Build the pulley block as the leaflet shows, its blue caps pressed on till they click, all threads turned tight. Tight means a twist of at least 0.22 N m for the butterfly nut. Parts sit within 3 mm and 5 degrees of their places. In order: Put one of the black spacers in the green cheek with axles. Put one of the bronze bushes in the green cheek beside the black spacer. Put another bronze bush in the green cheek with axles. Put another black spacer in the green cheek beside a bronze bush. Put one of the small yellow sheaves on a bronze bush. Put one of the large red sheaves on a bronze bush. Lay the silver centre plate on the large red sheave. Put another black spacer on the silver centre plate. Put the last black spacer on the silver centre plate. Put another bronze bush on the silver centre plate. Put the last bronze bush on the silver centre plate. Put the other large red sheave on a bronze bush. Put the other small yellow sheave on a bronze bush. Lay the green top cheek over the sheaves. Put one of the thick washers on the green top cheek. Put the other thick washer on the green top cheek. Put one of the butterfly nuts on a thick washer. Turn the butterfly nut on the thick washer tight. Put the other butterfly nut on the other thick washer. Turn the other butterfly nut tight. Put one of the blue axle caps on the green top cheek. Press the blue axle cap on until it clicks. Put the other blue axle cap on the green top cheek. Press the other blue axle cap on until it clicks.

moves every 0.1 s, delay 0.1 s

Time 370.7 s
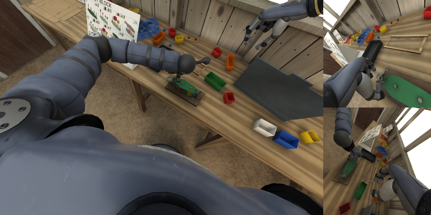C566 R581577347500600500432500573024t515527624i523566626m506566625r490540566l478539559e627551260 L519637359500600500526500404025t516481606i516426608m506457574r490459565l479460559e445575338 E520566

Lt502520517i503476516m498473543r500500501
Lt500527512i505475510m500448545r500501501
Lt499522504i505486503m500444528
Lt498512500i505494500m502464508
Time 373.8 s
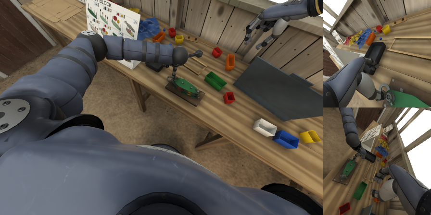C566 R581576347500600500432500573024t515527624i523566626m506566625r490540566l478539559e627551261 L514640372500600500526500403074t511499624i524410625m506410625r490460566l479461560e442574338 E520566

L512499501t505495501
L512499497t506497501
L511500494t506499500
L509500491t506502500
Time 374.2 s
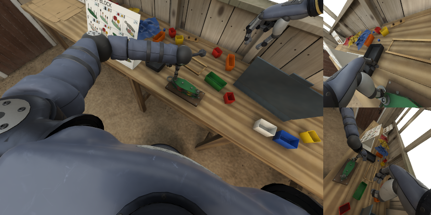C566 R581576347500600500432500573024t515527624i523566626m506566625r490540566l478539559e627551261 L518639373500600500526500403067t512492624i524410625m506410625r490460566l479461560e446575338 E520566

L506500489t506504500
L502500488t504507500
L499500488t502508500
L495500489t500509500
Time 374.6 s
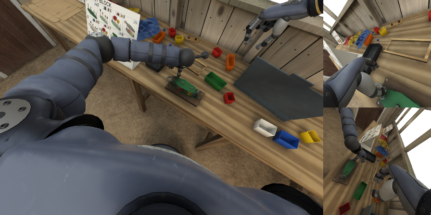C566 R581576347500600500432500573024t515527624i523566626m506566625r490540566l478539559e627551260 L520639369500600501526501403066t519490625i524410625m506410625r490460566l479461560e447576338 E520566

L492500491t497508499
L490501495t496507499e492498500
L490500498t494505499e492495501
L489500501t493503499
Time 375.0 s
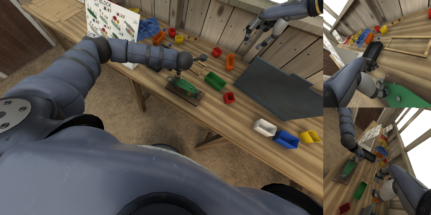C566 R581577347500600500432500573024t515527624i523566626m506566625r490540566l478539559e627551260 L517640366500600501526501404073t521498624i524410625m506410625r490460566l479461560e444576338 E520566

L490500504t493500500
L491500507t493498500
L493499510t494496500
L496499511t496494500
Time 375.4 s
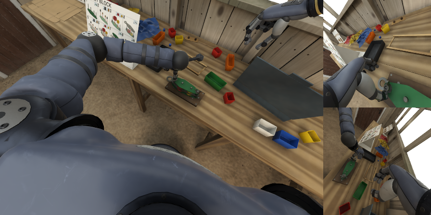C566 R581577347500600500432500573024t515527624i523566626m506566625r490540566l478539559e627551261 L513640367500600500526500404078t516503624i524410625m506410625r490460566l479461560e440575338 E520566

L500499512t498494500
L504499511t499494501
L506499510t501494501
L509500507t502494501
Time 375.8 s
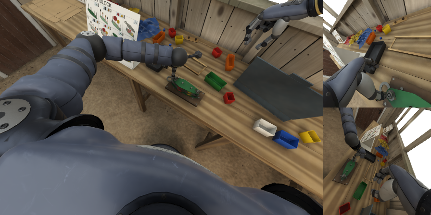C566 R581577347500600500432500573024t515527624i523566626m506566625r490540566l478539559e627551261 L513640371500600500526500403075t511500624i524410625m506410625r490460566l479461560e441574338 E520566

L510500504t504494501
L511500501t505495501
L511500498t506496500
L510500495t507498500
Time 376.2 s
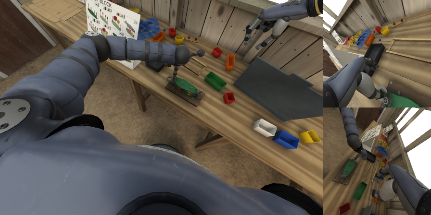C566 R581577347500600500432500573024t515527624i523566626m506566625r490540566l478539559e627551261 L517640373500600500526501403070t510494624i524410625m506410625r490460566l479461560e444575338 E520566

L509501491t507501500
L507501489t506504500
L504501487t505506500
L500501487t503507500
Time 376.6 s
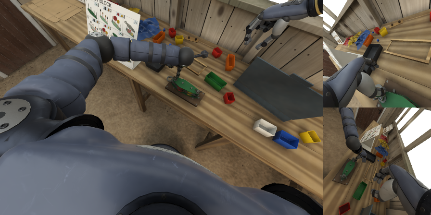C566 R581577347500600500432500573024t515527624i523566626m506566625r490540566l478539559e627551260 L520640370500600501526501403066t517490625i524410625m506410625r490460566l479461560e447576338 E520566

L496501488t500508500e496499500
L492501490t498508500e493499500
L491501493t496507499e492499500
L489501496t495505499
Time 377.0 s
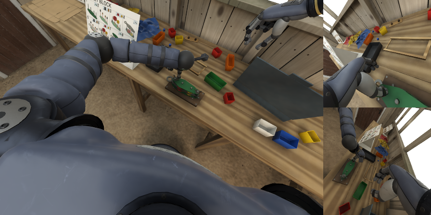C566 R581577347500600500432500573024t515527624i523566626m506566625r490540566l478539559e627551260 L518640367500600501526501404071t521495625i524410625m506410625r490460566l479461560e445576338 E520566

L489500499t494504499
L489500503t493502499
L490500506t493500500
L492499508t493497500
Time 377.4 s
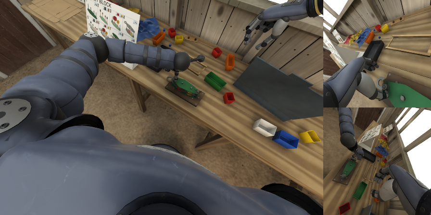C566 R581577347500600500432500573024t515527624i523566626m506566625r490540566l478539559e627551260 L514640366500600501526500404077t518502624i524410625m506410625r490460566l479461560e442575338 E520566

L494499510t494495500
L498499512t496494500
L501500512t498493500
L505500511t500494501
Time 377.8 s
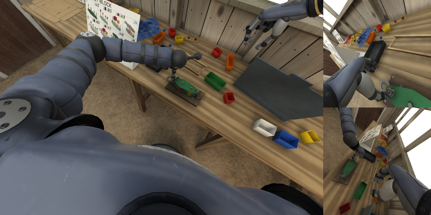C566 R581577347500600500432500573024t515527624i523566626m506566625r490540566l478539559e627551261 L512640370500600500526500404076t512501624i524410625m506410625r490460566l479461560e440575338 E520566

L507500508t501494501
L505499505t503495501
Lt504495501
Lt505496501
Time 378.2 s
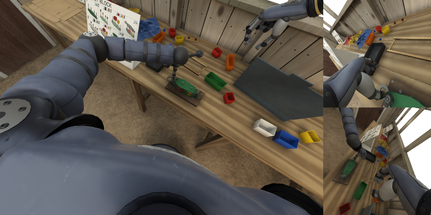C566 R581577347500600500432500573024t515527624i523566626m506566625r490540566l478539559e627551261 L514640373500600500526500403072t510497624i524410625m506410625r490460566l479461560e442575338 E520566

Lt506497501
Lt506498500
L503500500t506499500
L507500501t506499500
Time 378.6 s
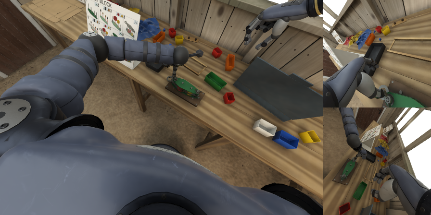C566 R581577347500600500432500573024t515527624i523566626m506566625r490540566l478539559e627551261 L514640373500600501526501403070t513494625i524410625m506410625r490460566l479461560e442575338 E520566

L510500500t505500500
L512500498t505501500
L511501495t505502500
L509501492t504504500e509498501
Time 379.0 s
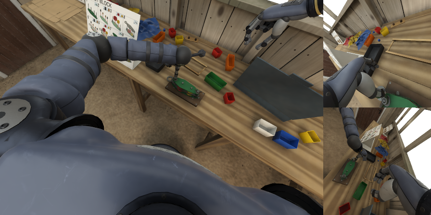C566 R581577347500600500432500573024t515527624i523566626m506566625r490540566l478539559e627551260 L517640373500600501526501403068t515493624i524410625m506410625r490460566l479461560e445575338 E520566

L506501489e507498501
L503500487t501505500e502501500
L500500488t500506500
L496500489t498506500
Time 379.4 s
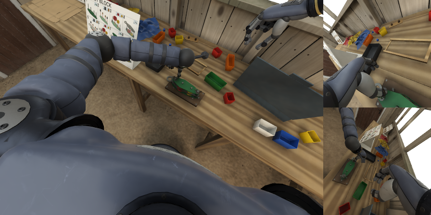C566 R581577347500600500432500573024t515527624i523566626m506566625r490540566l478539559e627551260 L520640370500600501526501403069t519493625i524410625m506410625r490460566l479461560e447575338 E520566

L493501491
L491501493t496504499
L489500496t495503499
L489500499t494502499
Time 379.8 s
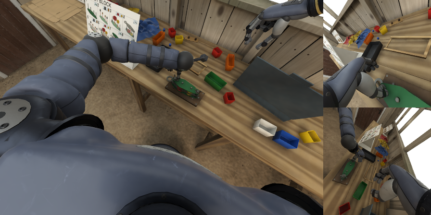C566 R581576347500600500432500573024t515527624i523566626m506566625r490540566l478539559e627551260 L518640366500600501526501404073t520498625i524410625m506410625r490460566l479461560e445576338 E520566

L489500503t494501499
L490500506t494499500
L492500508t494497500
L494500511t494496500
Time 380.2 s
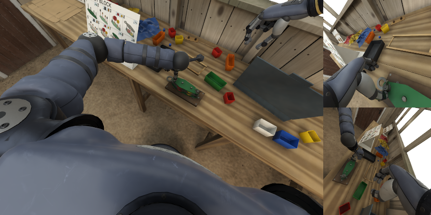C566 R581576347500600500432500573024t515527624i523566626m506566625r490540566l478539559e627551261 L514640367500600500526500404077t517502624i524410625m506410625r490460566l479461560e441575338 E520566

L497500512t496494500
L501499512t497494500
L504499511t500494501
L507499509t501494501
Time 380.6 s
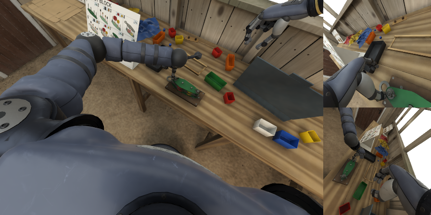C566 R581576347500600500432500573024t515527624i523566626m506566625r490540566l478539559e627551261 L513640371500600500526500403075t511500624i524410625m506410625r490460566l479461560e440575338 E520566

L509500506t503494501
L511500503t505495501
L511500500t506496501e511498501
L511500496t507497501
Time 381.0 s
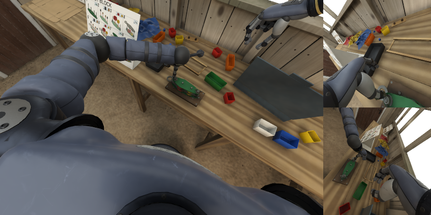C566 R581576347500600500432500573024t515527624i523566626m506566625r490540566l478539559e627551261 L516640373500600500526500403070t510495624i524410625m506410625r490460566l479461560e445575338 E520566

L510500494t507499500
L508501491t507502500
L505501489t506505500
L502501487t504507500
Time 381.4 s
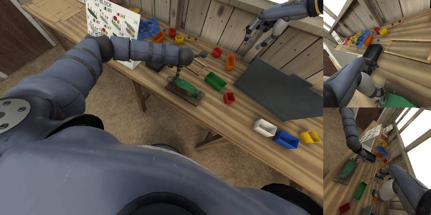C566 R581577347500600500432500573024t515527624i523566626m506566625r490540566l478539559e627551260 L519640372500600501526501403065t515490625i524410625m506410625r490460566l479461560e447575338 E520566

L499501487t502508500
L495501488t500508499
L492501491t498508499
L490500494t496506499
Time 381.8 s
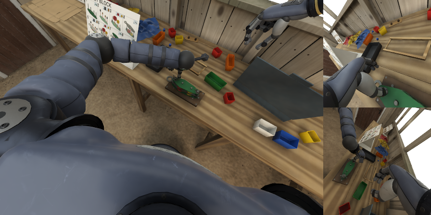C566 R581577347500600500432500573024t515527624i523566626m506566625r490540566l478539559e627551260 L519640367500600501526501404070t521494625i524410625m506410625r490460566l479461560e446576338 E520566

L489500497t494505499
L488500501t493503499
L491500501t493501500
L497500498t492499500
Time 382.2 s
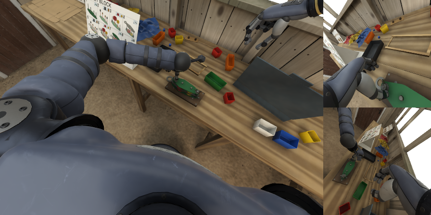C566 R581577347500600500432500573024t515527624i523566626m506566625r490540566l478539559e627551260 L515641366500600501527500404076t520501624i524410625m506410625r490460566l479461560e442576338 E520566

L504500496t493497500
L510499496t495496500e510498501
L510499497t498496500e510498501
L506499499t502497501e506499501
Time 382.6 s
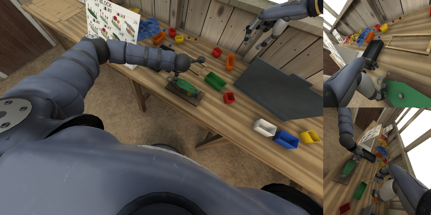C566 R581577347500600500432500573024t515527624i523566626m506566625r490540566l478539559e627551260 L516641365500600500526500404075t512500624i524410625m506410625r490460566l479461560e444576338 E520566

Lt504498501
L500500500
hold
hold
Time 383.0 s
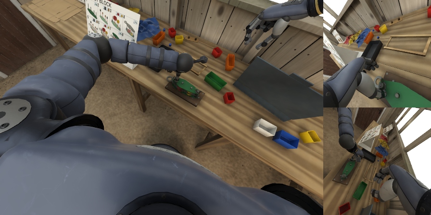C566 R581576347500600500432500573024t515527624i523566626m506566625r490540566l478539559e627551260 L518640364500600501526501403072t514497625i524410625m506410625r490460566l479461560e445576338 E520566

hold
L499500500500496500500
L498500499500492500500
L498499498500488500500
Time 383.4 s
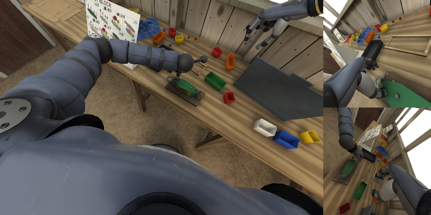C566 R581576347500600500432500573024t515527624i523566626m506566625r490540566l478539559e627551261 L517641364500600501530501405072t515497625i524410625m506410625r490460566l479461560e445576338 E520566

L497499498500486500500
L497500499500487500500
L498500500500490500500
L499500499
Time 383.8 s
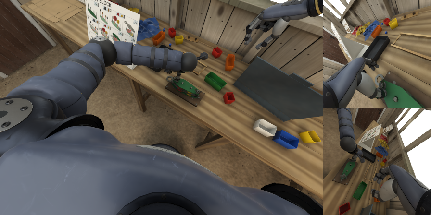C566 R581576347500600500432500573024t515527624i523566626m506566625r490540566l478539559e627551261 L516640364500600501547500412072t515497625i524410625m506410625r490460566l479461560e448578337 E520566

hold
hold
hold
L501500496t500493500i500508500m500508501
L503499491t500490500i500512500m500512501
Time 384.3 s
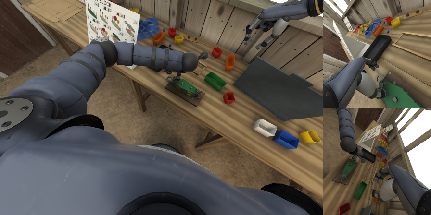C566 R581576347500600500432500573024t515527624i523566626m506566625r490540566l478539559e627551261 L516640363500600500549500413072t515496625i524410625m506410625r490460566l479461560e449579337 E520566

L504499489t500490500i500511500m500512500
L504499490t500490500i500512500m500512500
L503500492500499500500t500491500i500512500m501513500e504499500
L501501495t500491500i500512500m501512500
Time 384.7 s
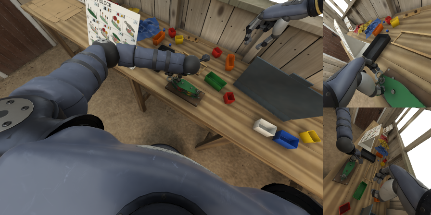C566 R581576347500600500432500573024t515527624i523566626m506566625r490540566l478539559e627551261 L518640359500600501549500413044t515484625i524425626m506425626r490460566l479461560e450580337 E520566

L500501498t500490500i500512500m500512500
L500502499t500489500i500506500m500506500
Lt500494499i500501499m500501499
L499501500500503500500t501485496i499508498m500508497r500500499l500500499
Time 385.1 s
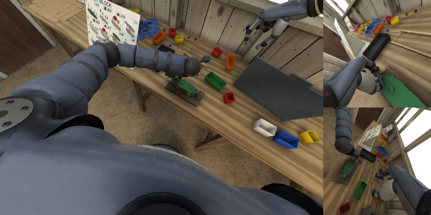C566 R581577347500600500432500573024t515527624i523566626m506566625r490540566l478539559e627551261 L518641358500600500550500413021t515474625i524437626m506438626r490460566l479461560e451580337 E520566

L499501501500515500500t503470488i498517494m499516493r500500497l501500497
L499500502500528500500t506458477i496525490m498523488
L499500502500535500500t505467483i497520492m499516492r500500497l501499497e471485504
L499500502500537500500t504471486i495518493m499506498r500500497l501500497
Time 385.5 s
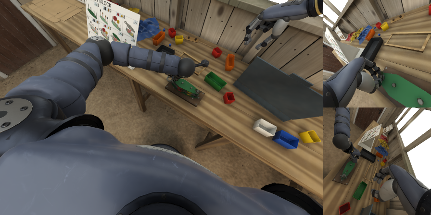C566 R581577347500600500432500573024t515527624i523566626m506566625r490540566l478539559e627551261 L518641358500600501524501403001t515463622i527443624m506452619r490460563l479461557e446578337 E520566

L501501502499537500500t503477490i493514495m500503500
L500501502499537500500t502485494i495512496m502497502r500500497l500500498e470485500
L499501502500536500500t502491497i498509497m502494503r500500497l500500498
L500502502500536500500t501495499i499508498m501493504l500500498
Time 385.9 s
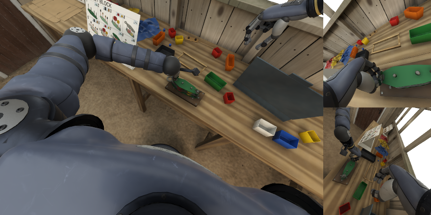C566 R581577347500600500432500573024t515527624i523566626m506566625r490540566l478539559e627551261 L518641359500600501470501405003t516464623i523440626m505453620r490460560l479461554e433571338 E520566

L500502502499536500500t499498500i499507498r500499497l500499498
L500501501499536500500t498499500i500506499m500497502e486481500
L500502501499535500500t497500500i500505499m500497501r499498499
L500502500499534500500t496500500i500504499r499499501l500499501
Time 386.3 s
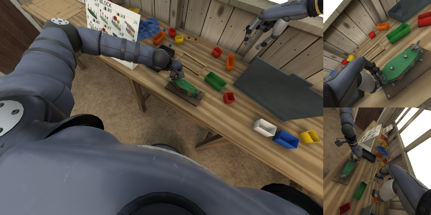C566 R581577347500600500432500573024t515527624i523566626m506566625r490540566l478539559e627551260 L518641360500600501426500432009t518467624i524440626m506446624r491459557l479460552e425565337 E520566

L500502500499531500500t496501500r500499502l500500502
L500502499500528500500t496501500r500500503l500500503
L500502499500525500500t496501500i500503499m500499501r500501503l501501503
L500502500500524501500t496501500r500501503
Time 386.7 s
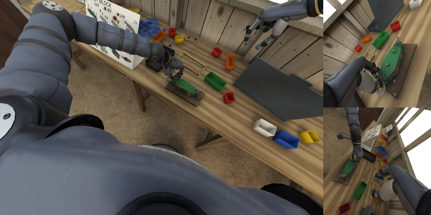C566 R581577347500600500432500573024t515527624i523566626m506566625r490540566l478539559e627551260 L518641360500600501405500470013t519469624i524439626m506444625r490458560l478460554e426556339 E520566

L500501500500523501500m500499500r500501503l500501502e501518499
L500502499499524500500l500500502
L499502499499525500500t494498500i500501499m500497500r500500502
L500501498499523500500t495497499i500505499m500501500
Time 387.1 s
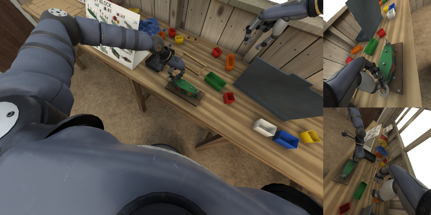C566 R581577347500600500432500573024t515527624i523566626m506566625r490540566l478539559e627551260 L519641361500600501400500504015t521471625i523439626m506443625r490460563l478460557e427560339 E520566

L500501498499519500500t495494498i500507498m500503499r500499500
L500501498499512500500t495490497i500509498m500505498r500500497l500500498
Lt495491498m500503499
Lt495490498m500502500r500500497l501499498
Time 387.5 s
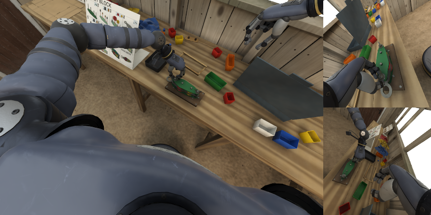C566 R581577347500600500432500573024t515527624i523566626m506566625r490540566l478539559e626551260 L519641361501600500403500525014t521471624i524439626m506446624r490459562l478460556e429566338 E520566

Lm500501500r500500497l501499498
L499501498500502501500t495493498i499507498m500499500l501499498
L500501498500508501500t495495498r500499498l500500498
L500501499500516501500t495496499i500506498m500498501r500499500l500501500
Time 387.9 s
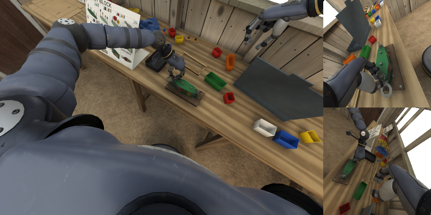C566 R581577347500600500432500573024t515527624i523566626m506566625r490540566l478539559e627551260 L519641361500600500404500527014t521471625i523438626m506447624r490459559l479459554e429566338 E520566

L500501500500520501500r500500502l500501501
L500501499500521501500t494494499l500500502e519503503
L500501499500521501500
L500501499500521501500t492494499i500506499
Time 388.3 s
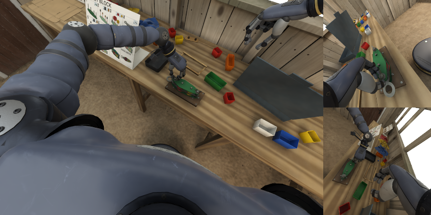C566 R581577347500600500432500573024t515527624i523566626m506566625r490540566l478539559e627551260 L520641361500600501415500552016t523472625i523438626m506445625r490459560l478460555e435568339 E520566

L499501498500520500500t491495499
L499501498500518500500r500500501l501501501
L499501499500516501500i500505499r500500502
L499501499500513501500t492495499l500501502
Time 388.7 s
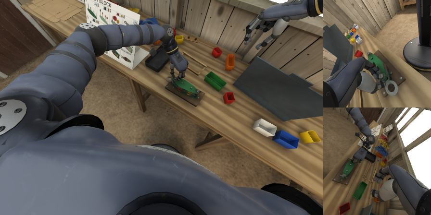C566 R581577347500600500432500573024t515527624i523566626m506566625r490540566l478539559e627551260 L520641360501600500431501573017t522474625i523438627m506445625r490459561l479460556e442570340 E520566

L499501499500509501500m500499500
Lt501495499r500500501l500500501
Lt502497499
Lr500500501
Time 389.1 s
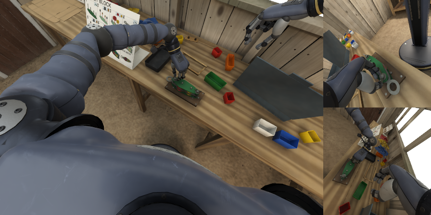C566 R581577347500600500432500573024t515527624i523566626m506566625r490540566l478539559e626551261 L521641360501600500439500579014t514470624i523439626m506444625r491459563l479461557e446570340 E520566

L496501500500499501500l500500501
L496501500500496501500t501502500i501500499m500495501r500501501
L496501500500493501500t501508500i501491499m500486501r499500502l500500502
L496501500500491501500t502512500i500485499m500480500e490497500
L496500500500490500500t502512500i500484500m500484500r500500502e489495501
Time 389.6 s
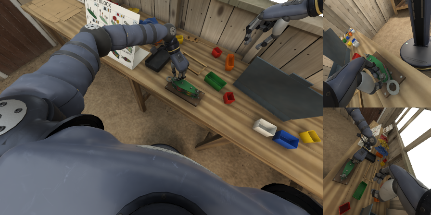C566 R581577347500600500432500573024t515527624i523566626m506566625r490540566l478539559e626551260 L521641360500600500435500576019t513473624i523438626m506439625r490460564l478461558e445570339 E520566

L498500500500490500500t501507500i500487500m500489500
L500499500500491500500i500491500m500496500
L500497500500494500500i500497500m500499500
L500493500i500502500
